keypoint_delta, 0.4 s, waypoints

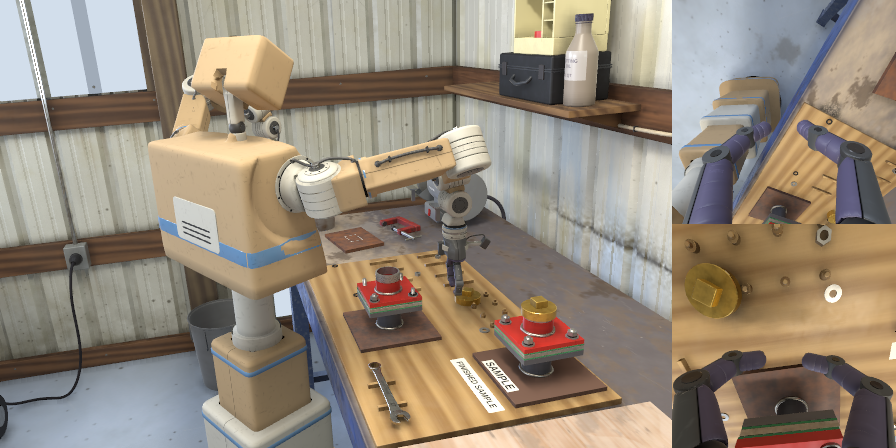R 256 646 1350, 0 100 1, 0 1 -100, 34, tips 0 -25 130, 0 25 131. L -223 498 1740, 0 100 0, 74 0 67, 27, tips 0 22 146, 0 -21 147. Base. Camera 740, -2 32 95, 100 7 0

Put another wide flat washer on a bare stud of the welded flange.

R559548431500500504504500495t500500500i500500500 L500500500497500496504500502t500500499i500499500 B500500500
